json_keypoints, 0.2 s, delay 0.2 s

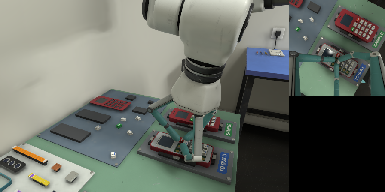R 336 121 809, 23 -12 -97, -89 -42 -16, 13, tips 0 -12 167, 11 6 167, -12 6 167. Base. Camera 117 402 1105, 70 -57 -43, -63 -78 -1
{"arm": {"points": [308.3, 134.9, 925.0, 350.3, 127.6, 811.6, 321.2, 113.9, 806.4], "thumb": [0.0, -12.2, 166.6], "index": [11.2, 5.6, 167.3], "middle": [-11.9, 5.8, 167.2]}, "base": [0.0, 0.0, 0.000]}

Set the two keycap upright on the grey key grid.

{"arm": {"points": [306.1, 135.1, 921.9, 345.8, 128.2, 807.9, 319.0, 115.7, 803.2], "thumb": [0.0, -12.9, 166.6], "index": [9.9, 5.7, 166.9], "middle": [-9.5, 6.1, 166.2]}, "base": [0.0, -0.1, 0.000]}
